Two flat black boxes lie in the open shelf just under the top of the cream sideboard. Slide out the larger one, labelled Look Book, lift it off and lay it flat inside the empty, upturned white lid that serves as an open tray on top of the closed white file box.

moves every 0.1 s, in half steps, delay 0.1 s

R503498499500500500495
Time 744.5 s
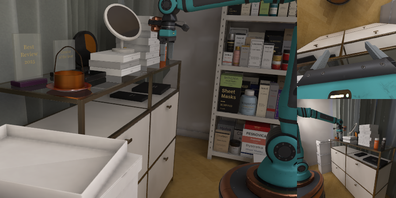C514 R526535583500600500465500406110

R505506510505500503500
R510520528512498510492
R516538553521496519500
R522556576531494525492
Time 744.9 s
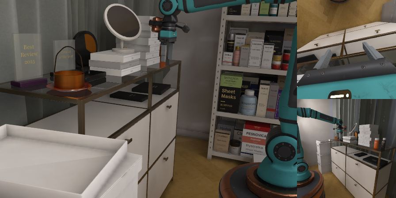C514 R527537587497600504466503406097

R523566593537494531500
R525572605540492533492
R525574609544492536500
R523574611544492536492
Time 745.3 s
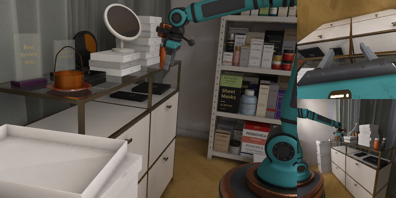C514 R530548601481596523468516407081

R523574611544490536500
R521572611544490536491
R522570612544490536500
R522570612544488536491
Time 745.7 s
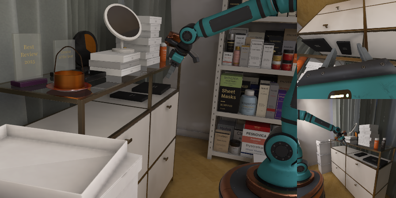C514 R534559618464583541468530410064

R523568615543486537500
R522566617539484540492
R521556611534482536500
R516544596527482532500
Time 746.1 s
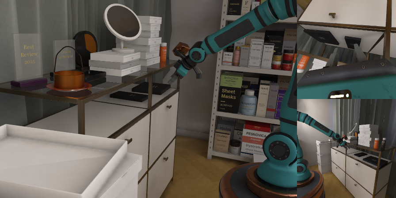C514 R537570635446565553467542415047

R515532584521484526500
R513522575518484524491
R514522585515478524500
R513524601515470529493
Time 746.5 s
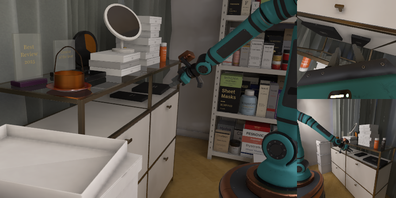C514 R538575648434551554469547417038

R511526615514464530500
R510526614511462531496
R510522602510464528500
R510516588508470524500
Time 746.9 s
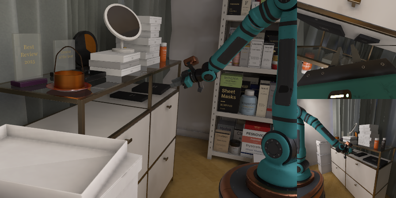C514 R540579665418537543477549416027

R509512568507476519500
R506508549506482513500
R504506531
R502502516502494504497
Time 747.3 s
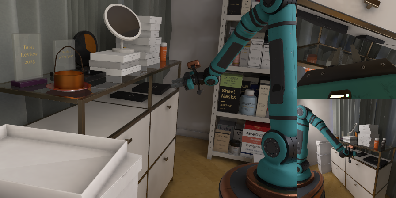C514 R541581674411529535483550415027

R503498507501498503497
R502496501
hold
hold
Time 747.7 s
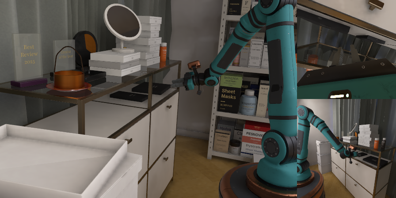C514 R541581675410528534483550415024

hold
hold
hold
hold
R501494496
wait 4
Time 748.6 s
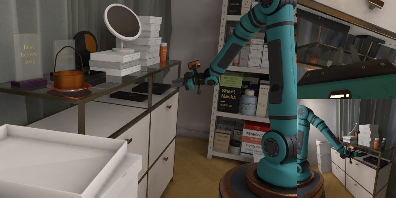C514 R541581675410528534483550415024

R483508504
R465520510
R441536517
R428546522
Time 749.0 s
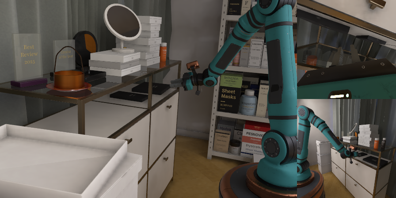C514 R537583676410528534483550415024

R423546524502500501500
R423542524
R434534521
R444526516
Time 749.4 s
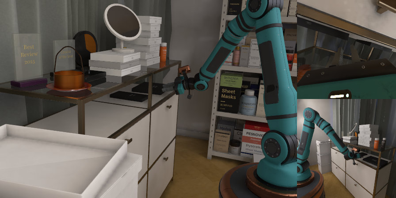C514 R526590680410527534483550415024

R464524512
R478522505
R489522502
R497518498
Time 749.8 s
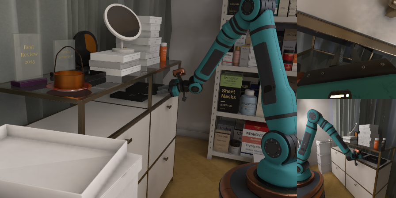C514 R521594682410527534483550415024

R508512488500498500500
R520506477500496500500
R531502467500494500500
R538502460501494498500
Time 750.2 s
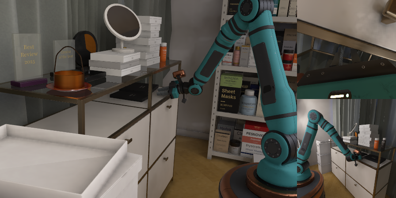C514 R522595680409526533484550415023

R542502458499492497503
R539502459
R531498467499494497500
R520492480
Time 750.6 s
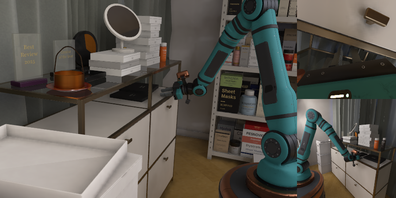C514 R527595675408526530486550415025

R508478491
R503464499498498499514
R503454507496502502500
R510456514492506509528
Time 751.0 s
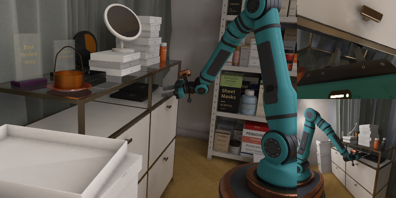C514 R528592674408527529487550414040

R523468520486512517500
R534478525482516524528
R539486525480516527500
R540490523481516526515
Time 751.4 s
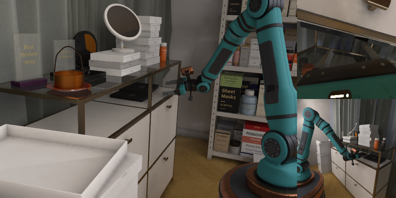C514 R532588677408520533477541412089

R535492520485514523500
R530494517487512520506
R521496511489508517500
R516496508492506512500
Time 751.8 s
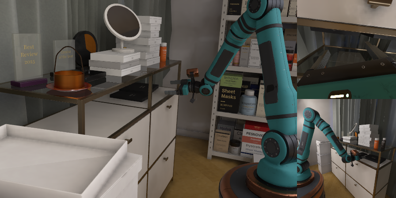C514 R537587680408513538467531411110

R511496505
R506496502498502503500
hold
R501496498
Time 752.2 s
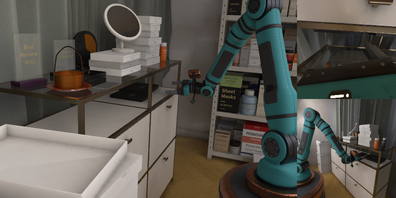C514 R538587681409511539465528411110

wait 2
R499496502493504500488
R497498508484510502475
R494500513475516503500
R492502516466522504487
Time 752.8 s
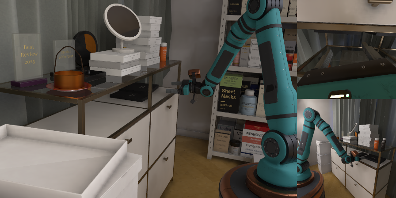C514 R537587682410512541463524410085

R490502520461526505500
R490502520458528506488
R490502520458530506500
R491502521460530507487
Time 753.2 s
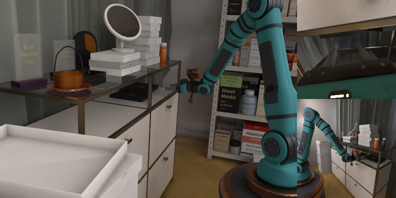C514 R536588685415518549451505413060

R491502521458532509500
R490502520460532510487
R491500521459532512500
R490500520461532513488
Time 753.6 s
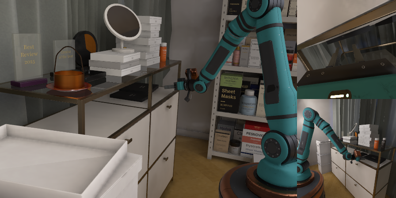C514 R534589688422525558438484423034

R491500518461532513500
R492502519462534514500
R491502518462534514500
R491502518464534515500
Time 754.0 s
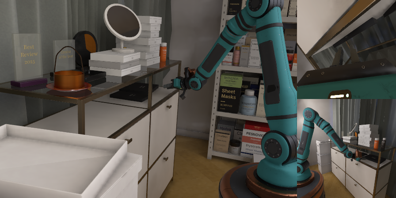C514 R533590692430532564428465440022

R491502518464534515500
R487502520467534514500
R466504526472530513500
R445506533479524510500
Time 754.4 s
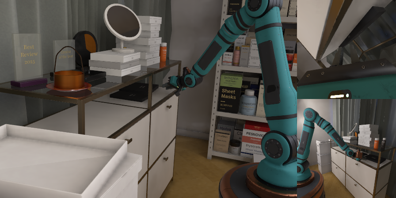C514 R531590695439539569423450461022

R428510537
R422510535
R431510529
R444506521
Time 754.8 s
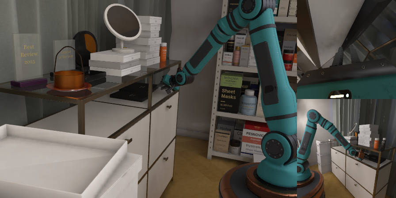C514 R521592701444542571422445471022

R464508512
R481512507
R492516502
R500516500
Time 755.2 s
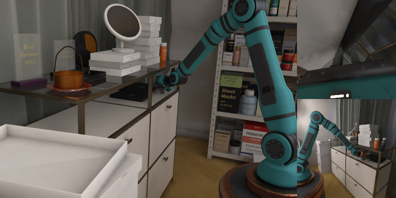C514 R515594703444542571422444471022

R518512498500498500500
R535512497498496499500
R557510497498492499500
R572510496498492496500
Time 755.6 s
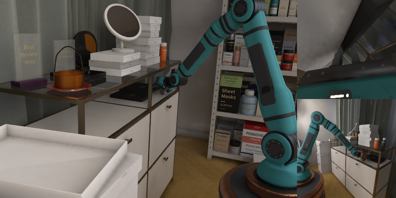C514 R517595703442541571423443470023

R577510495498490496500
R577510495498490496500
R574510496498490496500
R570510495498492496500
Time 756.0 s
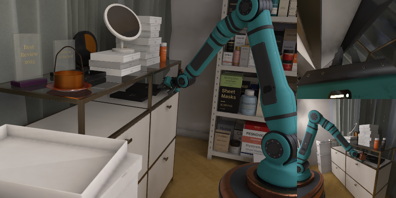C514 R527595702438541567425443466023

R563510495498494496500
R557510497499494494500
R541504496
R525498497
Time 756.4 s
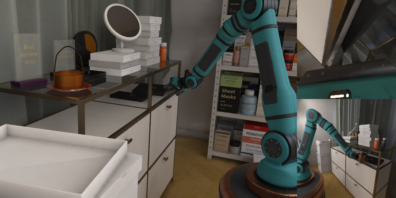C514 R536595702436540565427443463023

R511482498
R501466498501500496503
R496452495503496495500
R493446488510490495509
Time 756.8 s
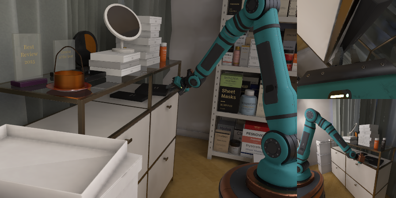C514 R538593702436542564426444462026

R495458482517482492500
R496470476525474490510
R499482473534468489500
R501488469536466488510
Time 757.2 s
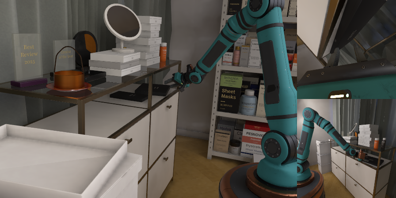C514 R537587700432539562428451451045

R501492469538466489500
R502494468538466489510
R502496468539466492500
R500496467540466493510
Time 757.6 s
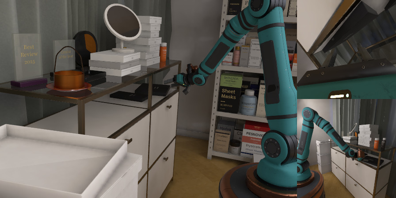C514 R537586696424533556435467431065

R500496467540466493500
R502496468542468494510
R502498468542468494500
R503498466541468496509
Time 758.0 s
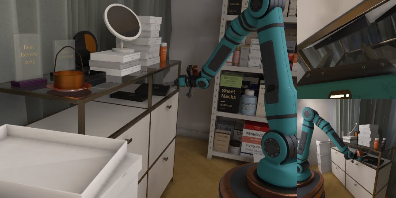C514 R537586691416525548447486416085

R502498468540470497500
R502500468539472499508
R502502471539474499500
R502502471536476500506
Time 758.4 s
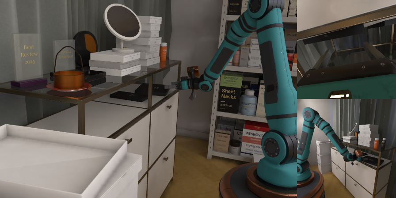C514 R537586686410518540461506408102

R503502473533478500500
R501500477528482501500
R500500481522486503500
R502500487516490501500
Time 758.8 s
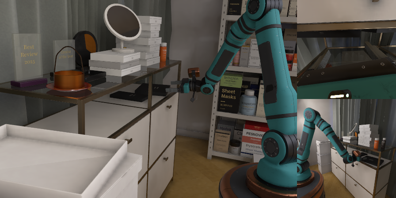C514 R537587683406512532471522407108

R501500491
R502498494504496501500
hold
hold
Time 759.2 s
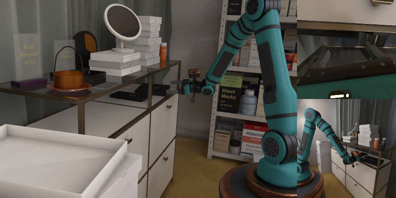C514 R537587681405511529474527407108

hold
R480512509502502501500
R459526516
R440532526
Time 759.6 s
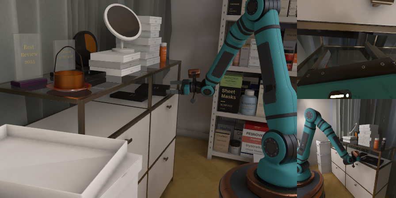C514 R535588682405510530474527407108

R440526530501502498500
R459514533
R483506537
R501500539
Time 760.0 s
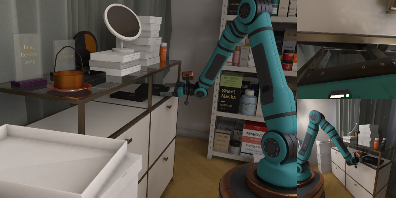C514 R528592688405511530473528408108

R508496539
R508490529
R507486519
R511486512502500501500
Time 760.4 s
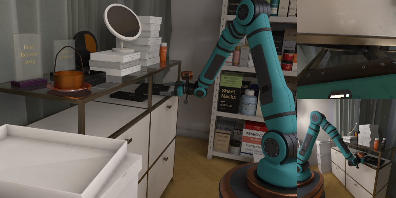C514 R528592691405511529475527407110

R515490507502498501500
R520494506503496499500
R522496507503494499500
R523496505503494499500
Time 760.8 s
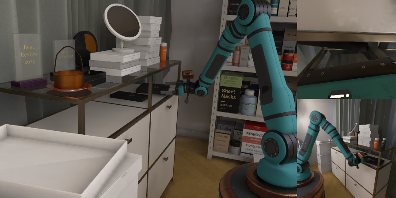C514 R530591691404510526478526406110

R520496506504494501500
R516500505
R509502504506500499500
R504502493
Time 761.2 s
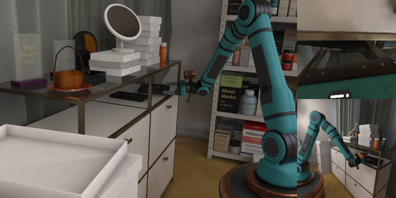C514 R532591691403510521482526405110

R505498482
R519486472
R535476468501504498500
R546470473491504499500
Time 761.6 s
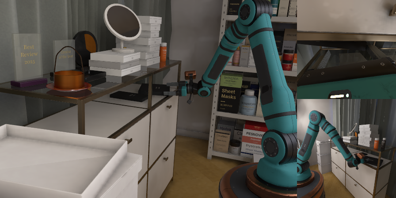C514 R534591688403510523481527406108

R546470480478506497500
R536480488464508496500
R527486496456510495500
R519492500449512493500
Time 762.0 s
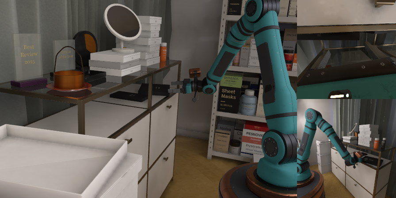C514 R540588685404515524478514403108

R518494505448512492500
R516496505448514492500
R515498507448516492500
R510500507448518495500
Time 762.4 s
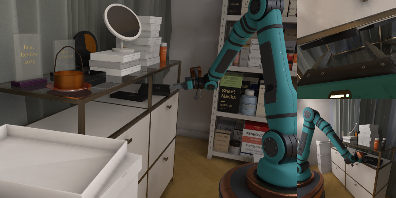C514 R542587686406525525472488405108

R508502505448518495500
R508504505448520495500
R507506507449520493500
R506506506449522493500
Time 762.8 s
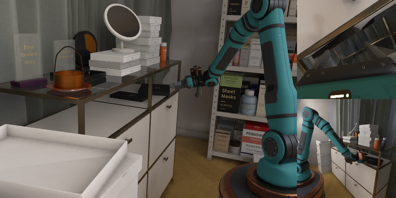C514 R543588688409533526462463415108

R506506506451522494500
R506506506451524494500
R507504507451526494500
R507504507451526494500
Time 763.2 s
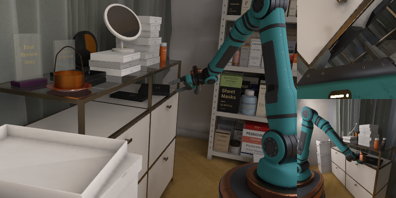C514 R544590689413542526452444432108

R507504507454528494500
R507506507454528494500
R506506506454528494500
R506506506456530495500
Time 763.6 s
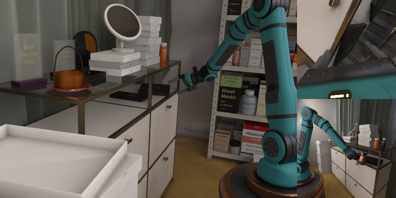C514 R545591690418551527443431455108

R506506506457530496500
R503508507460530495500
R501510506460528495500
R500510507463528495500
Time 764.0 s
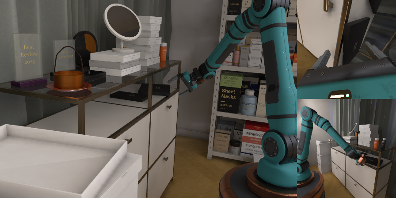C514 R545593691423558527437425481108

R498510506464528496500
R498510506467528495500
R498510506467528495500
R498510506469526496500
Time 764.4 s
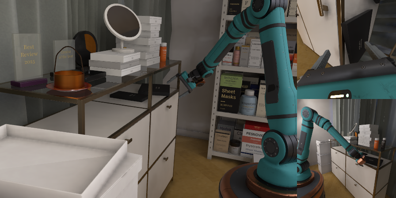C514 R545595692428564526434425504108

R501508506473524497500
R499504504479518499500
R501502503485514497500
hold
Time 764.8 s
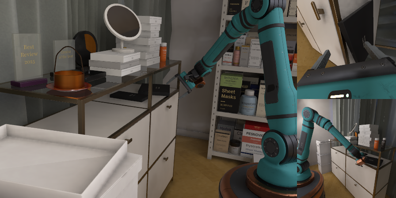C514 R545596693432568525435427521108

hold
hold
hold
hold
R482512502
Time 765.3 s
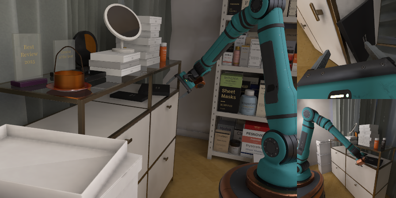C514 R545596694433569525435428524108

R467526507
R457544510
R461554508499500502500
R475556505
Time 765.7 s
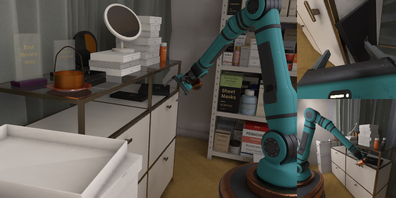C514 R540602695433570525435428524108

R488554500
R508540488
R526536474
R544534462
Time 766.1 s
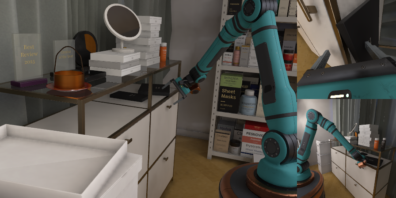C514 R539605695429566527439424523110

R556532451
R559532450
R557528449
R541506460
